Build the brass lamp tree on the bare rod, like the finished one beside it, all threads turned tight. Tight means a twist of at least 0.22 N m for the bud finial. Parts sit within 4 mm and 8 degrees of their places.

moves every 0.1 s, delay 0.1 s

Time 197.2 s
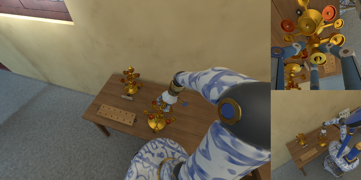C551 R550642329487599496411486456030t500466647i516505643m483505643e549534266

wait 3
Ri493499497m507499497
Ri499500500m501500500
Rt500499500i501500500m499501500
Rt500498500i501501500m499501500
Rt500497500i501502500m499501500
R500500500t500496500i502502500m498502500
R500496500t500498500i503502500m497502500
R501490500t500501500i503502500m497502500
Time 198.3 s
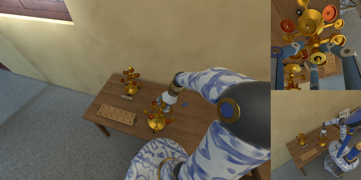C551 R550642329487599496411486456036t500463647i519507643m481506644e549534266

R501484500t500503500
R504481501m500501500
R513488505500502500500
R524498510500504500500t500501500i505505502m495506502
R536509516499509500500i506507503m494507502e502506520
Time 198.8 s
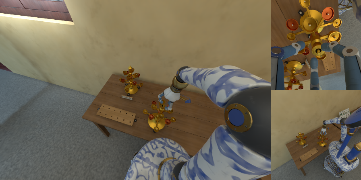C550 R553634331487599496411486457039t500465647i522508643m478508644e550533263

R543516522499515499500i506506503m494507502
R544521527500522498500i504504501
R545524529500527497500i502502501
R541525529500530498500m499501500
R537525530500532498500i501501500m499501500
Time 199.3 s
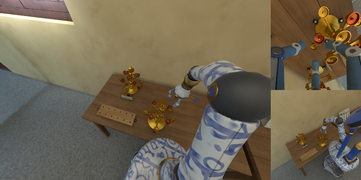C550 R575643342488599499401488488051t500465647i529516646m471516646e553539279

R534525530501533498500
R532525530501534499500i500501500
R530525532501534499500
R529526534501534499500e506530531
R527527536502533500500e507534531
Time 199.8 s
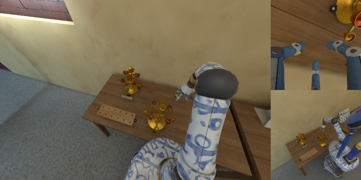C551 R594655358491599505412490547053t500465647i529517646m470517646e559553298

R526529538502532501500e510538529
R525531541502529501500
R523532542502525501500
R519532539502519501500
R514530533502513500500
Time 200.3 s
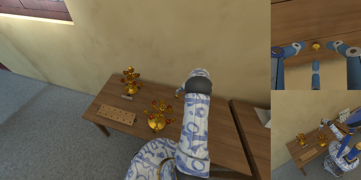C551 R608671379494599510450489586053t500465647i529517646m470517646e566576314

R508526525502507500500
R503522516502503500500
R501516509
R500511503501501500500
R500506501
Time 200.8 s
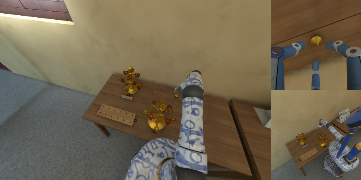C551 R613683391495599512461487591053t500465647i529517646m470517646e573595319

hold
hold
hold
R499506501
R499513502
R499521503
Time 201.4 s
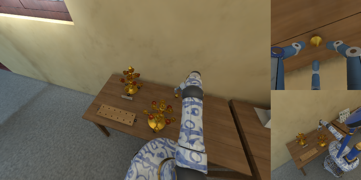C550 R613685391495599512462487592053t500465647i529517646m470517646e573596320

R498527503
R498526503
R499521503
R499515502
R499509501
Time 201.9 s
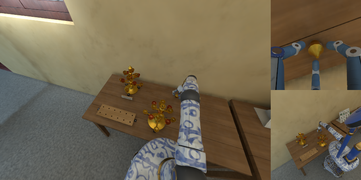C551 R612697393495599512462487592053t500465647i529517646m470517646e575606321

R500504500
hold
hold
hold
Rt500507499i496497500m504498500
Rt500512499i491494500m509495500
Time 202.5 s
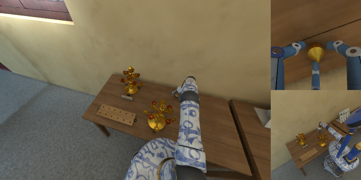C551 R612699393495599512462487592052t500466647i529517646m470517646e575607321

Rt500513500i490494500m510495500
Rt500507500i491495500m510495500
Rt500502498i496498498m503499498
Rt500507496i490493494m509494495
Rt500513494i483490490m516490491
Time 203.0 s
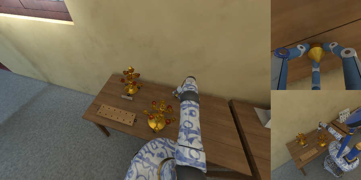C551 R612699393495599512462487592034t500476646i522513647m478513647e575607321

Rt500513494
R500498500
R500494500
R498486499
R495479495500499500500
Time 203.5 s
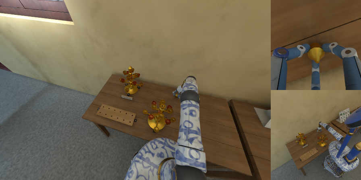C551 R612698393495599512462487592032t500477646i520512646m479512646e575607321

R490473489500495499500e482463499
R483467483500490499500
R478464478499485498500
R477466475498479497500
R477468475498475497500
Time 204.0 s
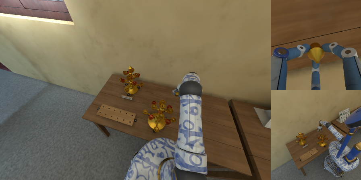C551 R604681385496599511446488583032t500477646i520512646m479512646e566586318

R478471477497473498500
R479473479497472498500
R481476480498472498500
R481477480498471498500
R482478481497471499500
